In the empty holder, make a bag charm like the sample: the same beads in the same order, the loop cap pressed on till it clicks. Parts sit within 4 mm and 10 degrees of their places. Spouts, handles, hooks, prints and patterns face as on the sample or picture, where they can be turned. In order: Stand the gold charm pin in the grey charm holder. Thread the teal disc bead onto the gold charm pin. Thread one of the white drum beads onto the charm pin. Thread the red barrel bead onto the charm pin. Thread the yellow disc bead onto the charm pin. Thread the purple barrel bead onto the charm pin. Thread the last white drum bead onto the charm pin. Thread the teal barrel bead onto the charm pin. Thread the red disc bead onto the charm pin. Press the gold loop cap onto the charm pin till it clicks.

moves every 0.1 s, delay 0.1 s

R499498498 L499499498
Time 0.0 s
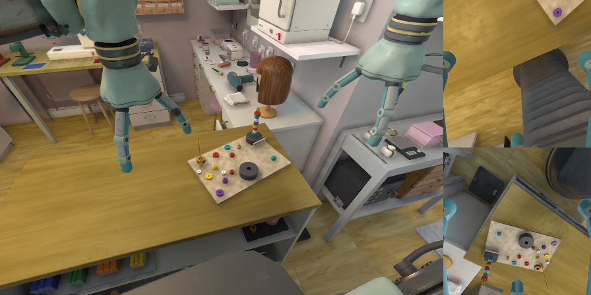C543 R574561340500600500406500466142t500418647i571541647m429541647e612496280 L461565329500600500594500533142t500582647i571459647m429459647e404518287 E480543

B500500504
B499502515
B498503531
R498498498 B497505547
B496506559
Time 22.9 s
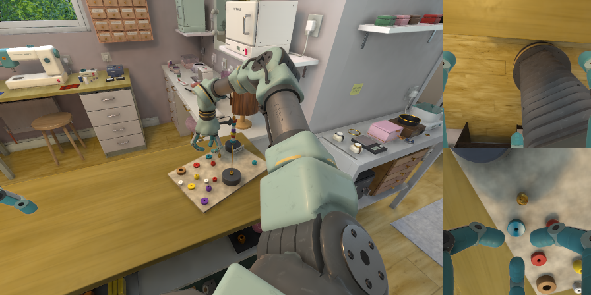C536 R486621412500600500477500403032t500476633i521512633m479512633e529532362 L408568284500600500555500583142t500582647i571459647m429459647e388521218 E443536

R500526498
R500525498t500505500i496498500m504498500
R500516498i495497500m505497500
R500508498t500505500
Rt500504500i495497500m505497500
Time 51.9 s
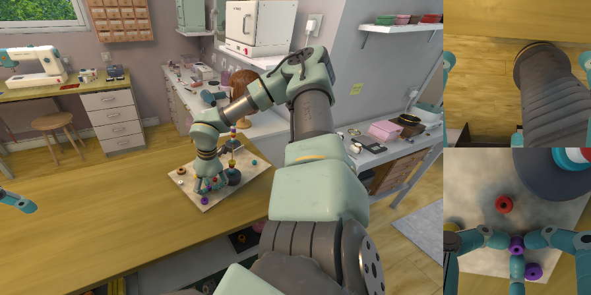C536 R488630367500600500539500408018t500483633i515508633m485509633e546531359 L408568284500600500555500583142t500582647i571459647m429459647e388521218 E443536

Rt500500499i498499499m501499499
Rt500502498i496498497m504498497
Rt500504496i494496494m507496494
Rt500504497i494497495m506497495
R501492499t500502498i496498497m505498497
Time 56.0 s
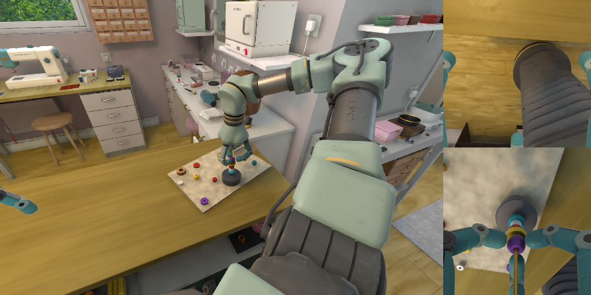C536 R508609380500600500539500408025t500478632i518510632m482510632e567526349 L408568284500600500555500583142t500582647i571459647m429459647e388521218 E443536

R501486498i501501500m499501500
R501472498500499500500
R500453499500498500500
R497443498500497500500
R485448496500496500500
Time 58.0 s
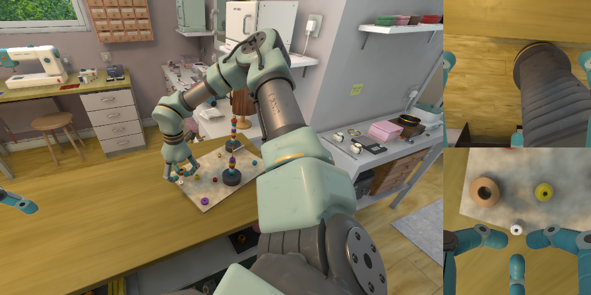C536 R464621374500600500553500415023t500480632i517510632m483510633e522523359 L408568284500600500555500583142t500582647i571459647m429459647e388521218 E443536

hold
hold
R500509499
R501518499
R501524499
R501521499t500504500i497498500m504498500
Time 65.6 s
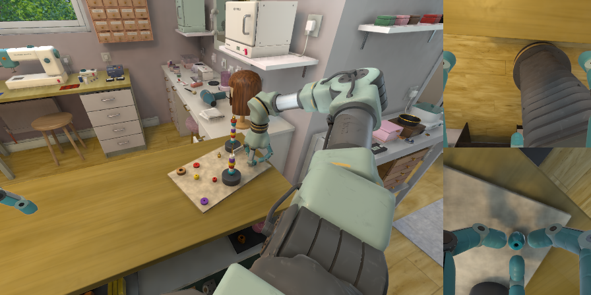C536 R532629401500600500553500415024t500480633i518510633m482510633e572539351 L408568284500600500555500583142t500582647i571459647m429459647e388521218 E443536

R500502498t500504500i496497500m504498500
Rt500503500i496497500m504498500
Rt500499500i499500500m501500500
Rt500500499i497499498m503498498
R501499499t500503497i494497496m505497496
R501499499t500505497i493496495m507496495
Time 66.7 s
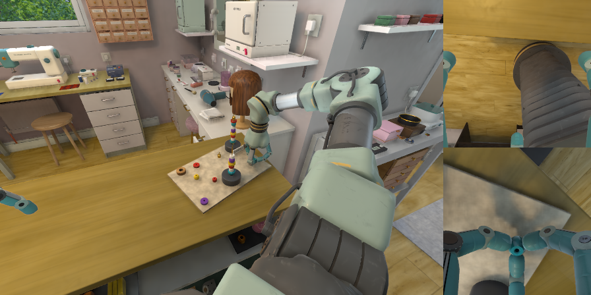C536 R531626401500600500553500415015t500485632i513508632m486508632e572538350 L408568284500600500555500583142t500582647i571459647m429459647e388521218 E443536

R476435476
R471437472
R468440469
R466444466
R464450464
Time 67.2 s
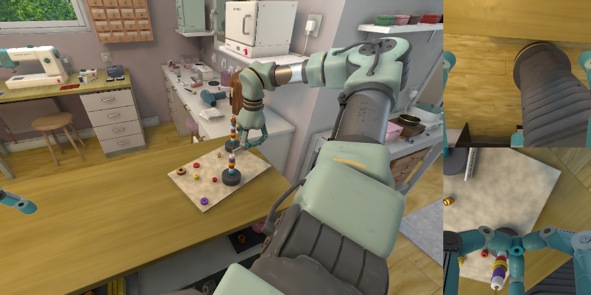C536 R522601392500600500553500415015t500485632i513508632m486508632e572524345 L408568284500600500555500583142t500582647i571459647m429459647e388521218 E443536

R467464467
R473483474
R483497483
hold
hold
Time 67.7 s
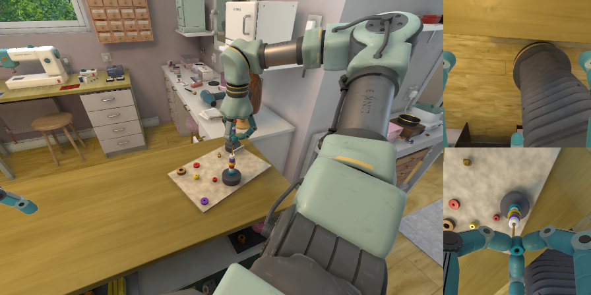C536 R509588381501600500553500415015t500485632i513508632m486508632e568516344 L408568285500600500555500583142t500582647i571459647m429459647e388521218 E443536

R500499498500500501500
hold
hold
R500503498
R499507499
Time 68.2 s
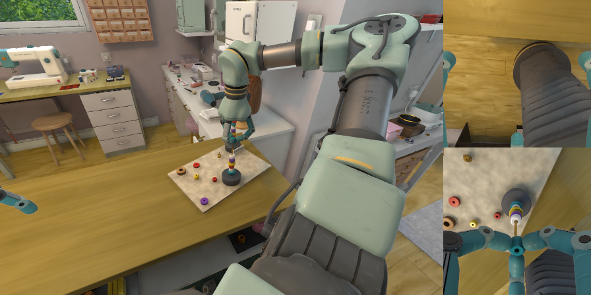C536 R508589380500600500553500415015t500485632i513508632m486508632e568516344 L408568284500600500555500583142t500582647i571459647m429459647e388521218 E443536

R499510499
R500510499
R500514499
R501519498
R501522498
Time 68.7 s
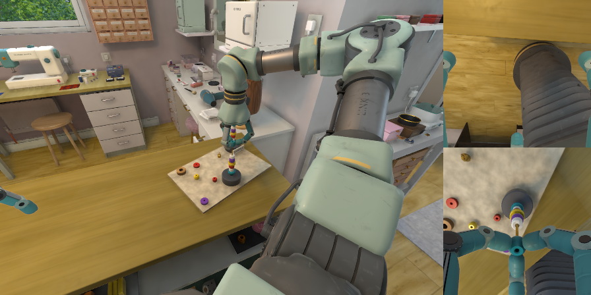C536 R508593380500600500553500415015t500485632i513508632m486508632e568519345 L408568284500600500555500583142t500582647i571459647m429459647e388521218 E443536

R501521498t500503498i496497497m504497497
R500515499t500501499i498499499m502499499
Rt500499500i501500500m499500500
Rt500498500i502501500m498501500
R501499498t500497500i503502500m497502500
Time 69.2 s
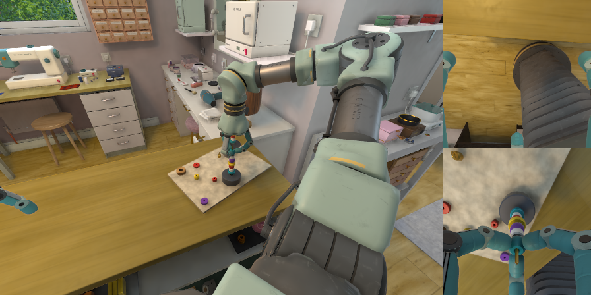C536 R508601380500600500553500415016t500484632i514508632m486507632e568523348 L408568284500600500555500583142t500582647i571459647m429459647e388521218 E443536

Rt500496500i503502500m497502500
Ri503502500m497502500
Rt500498500
Rt500499500m499501500
R500491499t500497500i503502500m498502500
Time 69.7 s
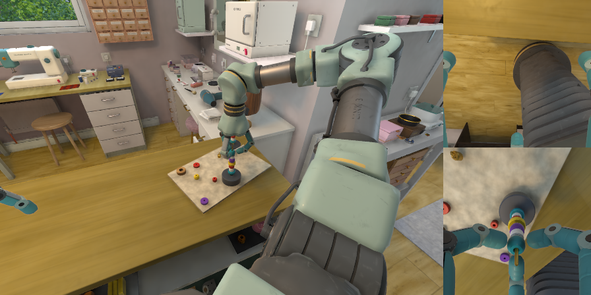C536 R508601380500600500553500415026t500479632i518510632m481510632e568523348 L408568284500600500555500583142t500582647i571459647m429459647e388521218 E443536

R500478498
R496464501
R489452505
R476458512
R461476520
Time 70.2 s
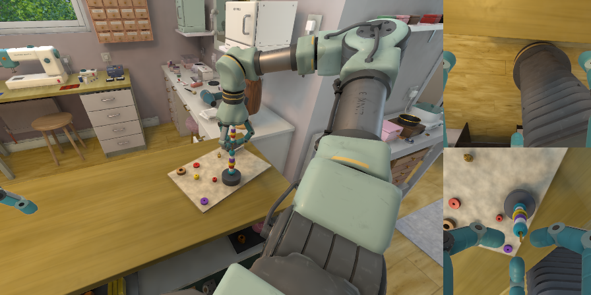C536 R506590382500600500553500415031t500476632i521512632m480512632e567518346 L408568284500600500555500583142t500582647i571459647m429459647e388521218 E443536

R450501526
R446523528
R448538527
R454548524
R461555521
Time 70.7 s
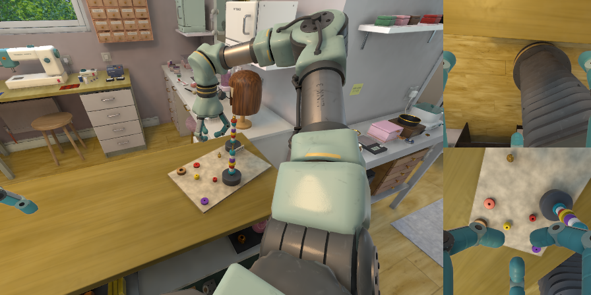C536 R487594392501600499553499415031t500476632i521512632m480512632e546515353 L408568284500600500555500583142t500582647i571459647m429459647e388521218 E443536

R468561517
R476560512
R485552507
R493537503
R498520501
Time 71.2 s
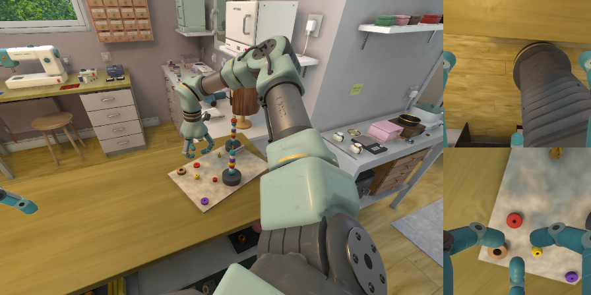C536 R475617398501600499553499415031t500476632i521512632m480512632e528527360 L408568284500600500555500583142t500582647i571459647m429459647e388521218 E443536

hold
hold
hold
hold
R501509498
R501519498
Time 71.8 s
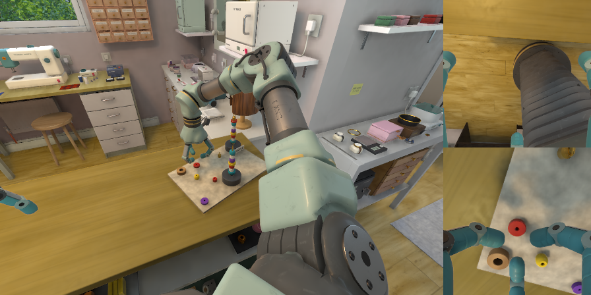C536 R475621399500600500553500415031t500476632i521512632m480512632e526530362 L408568284500600500555500583142t500582647i571459647m429459647e388521218 E443536

R502526498e494519505
R501524498t500505500i496498500m503498500
R501516498t500506500m504498500
R500508498i496498500
Rt500503500i496498500m504498500
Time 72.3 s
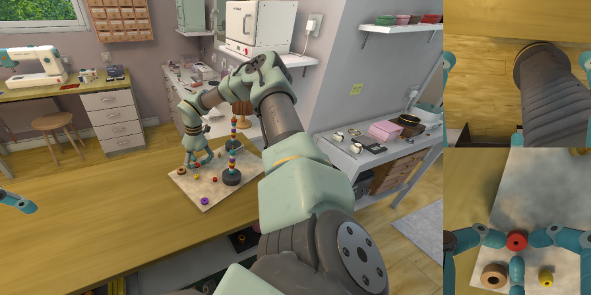C536 R475630399500600500553500415025t500480632i518511632m482511632e525534363 L408568284500600500555500583142t500582647i571459647m429459647e388521218 E443536

Rt500503500i496498500m504498500
Rt500498500i499500500m500499500
R501499499t500500499i497498498m503498498
Rt500501498i495497496m504498497
Ri496498497
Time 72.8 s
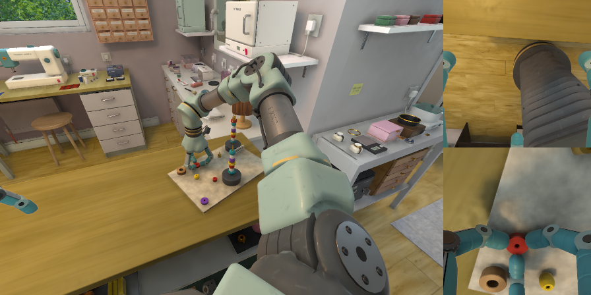C536 R475630399500600500553500415021t500481632i516509633m484509632e525535363 L408568284500600500555500583142t500582647i571459647m429459647e388521218 E443536

R502493498
R503483497t500503499i496498498m504498498
R509469494t500504498i495497497m505497497
R517455489i494497497m506497497
R525447485m506497496
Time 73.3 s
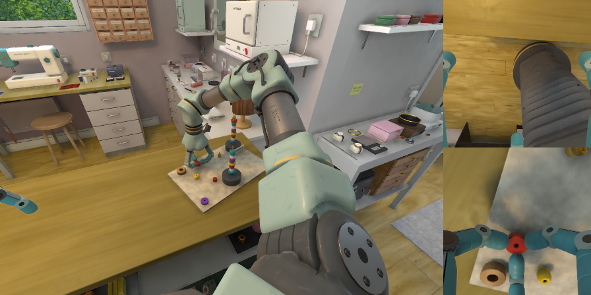C536 R476627398500600500553500415020t500481632i516509632m484509632e527533362 L408568284500600500555500583142t500582647i571459647m429459647e388521218 E443536

R531445481
R535446479
R537448478e547481483
R539450477e547485482
R541452476
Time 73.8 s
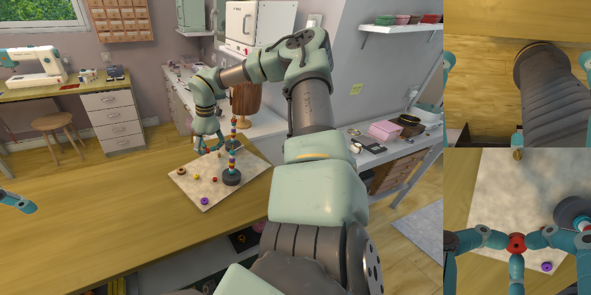C536 R487606392499600500553501415020t500481632i516509632m484509632e545522357 L408568284500600500555500583142t500582647i571459647m429459647e388521218 E443536

R542455476
R543459475
R538471478
R530486482
R519498488
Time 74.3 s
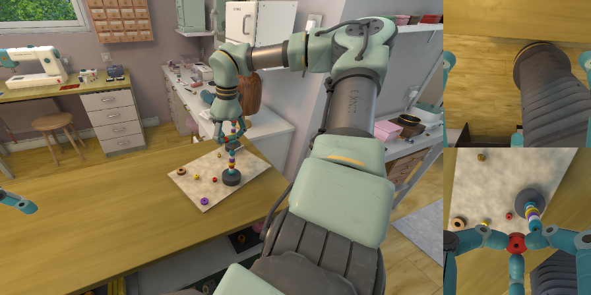C536 R503589383499600501553501415020t500481632i516509632m484509632e564517347 L408568284500600500555500583142t500582647i571459647m429459647e388521218 E443536

hold
R504501497
hold
hold
hold
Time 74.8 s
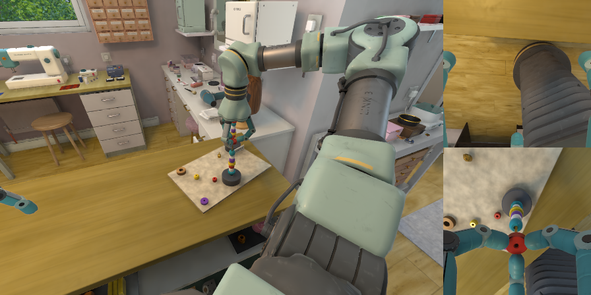C536 R508589380500600500553500415020t500481632i516509632m484509632e569517344 L408568284500600500555500583142t500582647i571459647m429459647e388521218 E443536

R501501499
R501505500
R500509500
R500510499
R500513498
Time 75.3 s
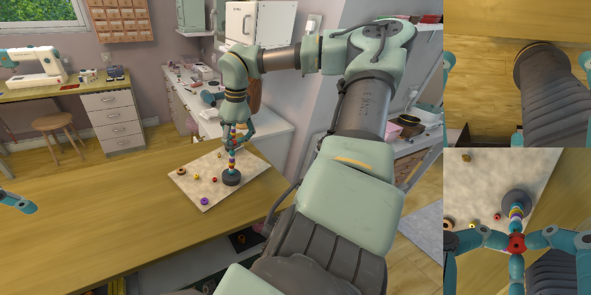C536 R508591381500600500553500415020t500481632i516509632m484509632e568518345 L408568284500600500555500583142t500582647i571459647m429459647e388521218 E443536

R501515498i496497498m504497498
R501513498t500501499i499499499m502499499
R501507499t500499500i501500500m499500500
Rt500498500i502501500m498501500
Rt500496500i503502500m497502500
